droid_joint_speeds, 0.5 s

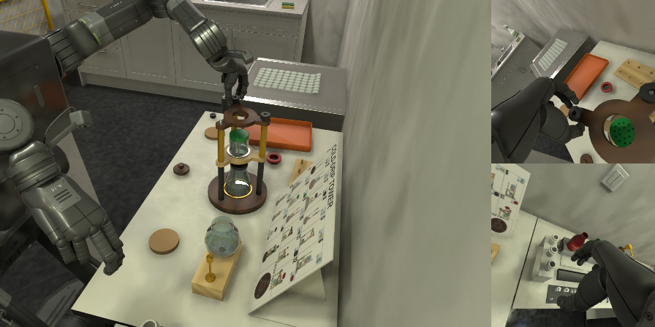R joints 83 62 -60 131 -116 105 -103, 399 -269 342, 0 0 -100, 94 -34 0, 69, tips 16 5 124, 21 90 125, 4 89 125, -10 40 66, -21 39 60. L joints 122 51 -119 105 76 -101 120, 465 348 320, 0 0 -100, -30 -95 0, 34, tips 15 -22 124, 24 -71 125, 7 -72 125, -10 -40 66, -21 -39 60. Torso joints 380. Base. Camera 698 -570 803, -16 78 -61, 97 23 4

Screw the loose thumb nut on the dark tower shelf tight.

[0.00, 0.00, 0.00, 0.00, 0.00, 0.00, 0.00, 0.28, 0.000, 0.000, 0.000, 0.000, 0.000, 0.000, 0.000, 0.000, 0.000, 0.000, 0.000, 0.000, 0.000, 0.000, 0.000, 0.02, 0.08, 0.01, 0.09, -0.09, 0.11, -0.21, 0.75, 0.000, -0.011, 0.000, 0.000, 0.012, 0.000, 0.000, 0.012, 0.000, 0.000, 0.000, 0.000, 0.000, 0.000, 0.000, 0.000, 0.000, 0.000, 0.000]
